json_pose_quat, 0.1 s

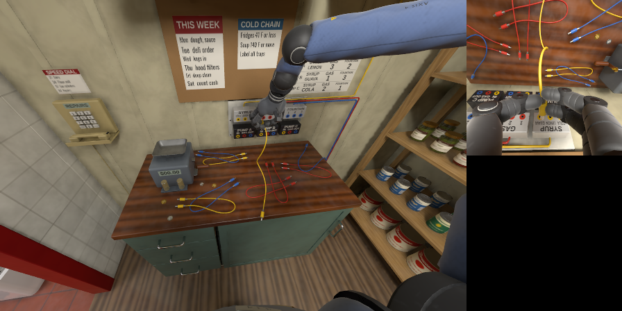R 768 -240 1227, 43 5 -90, -1 100 5, 1, tips 0 -15 161, 15 4 159, -15 13 161. Base. Camera 140 -18 1602, 75 -10 -65, -13 -99 0
{"arm": {"position": [0.768, -0.240, 1.227], "rotation": [0.218, -0.002, 0.976, 0.025], "gripper": 0.001, "thumb": [0.000, -0.015, 0.161], "index": [0.015, 0.004, 0.159], "middle": [-0.015, 0.013, 0.161]}, "base": [0.000, 0.000, 0.000]}

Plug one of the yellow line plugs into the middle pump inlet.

{"arm": {"position": [0.786, -0.265, 1.194], "rotation": [0.165, -0.002, 0.986, 0.020], "gripper": 0.000, "thumb": [0.000, 0.003, 0.148], "index": [0.015, -0.007, 0.152], "middle": [-0.015, -0.003, 0.153]}}
